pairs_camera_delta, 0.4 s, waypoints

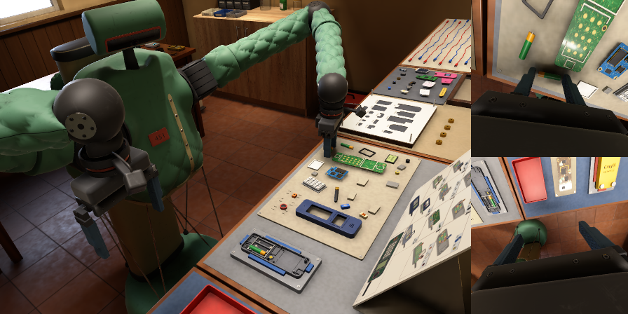R -171 113 594, 10 83 55, -57 50 -65, 110. L 305 -27 1163, 11 83 54, -47 53 -71, 54. Camera 659, -11 -83 -54

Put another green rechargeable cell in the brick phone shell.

R: position x=+0 y=+0 z=+0 | L: position x=+1 y=+0 z=+0 grip=-13
